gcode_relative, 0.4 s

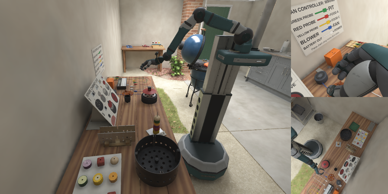R -11 -717 1133, 47 -66 -59, -83 -55 -4, 22, tips 15 29 124, 24 66 125, 6 65 125. Base. Camera 1144 -580 1488, -87 -8 -48, -10 99 2

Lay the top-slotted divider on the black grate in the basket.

G91 G1 X0.0 Y0.0 Z0.0 A0.0 B0.0 C0.0 S22.1
M100 (base) 44.0 -0.5 -1.3
